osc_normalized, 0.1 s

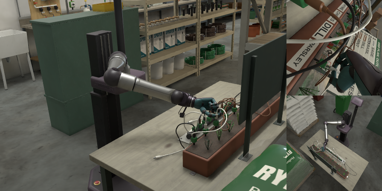R 765 -10 165, 92 -35 -21, 34 94 -4, 1, tips 18 35 106, 19 57 108, 6 45 63, -10 43 55, -22 42 50. Base. Camera 1399 -1239 845, -63 68 -38, 75 66 -6

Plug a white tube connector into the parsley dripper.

[-0.001, 0.001, -0.010, 0.000, 0.000, 0.000, 1.00, 0.000, 0.000, 0.000, 0.000, 0.000, 0.000, 0.000, 0.000, 0.000, 0.000, 0.000, 0.000, 0.000, 0.000, 0.000, 0.000, 0.000, 0.000]
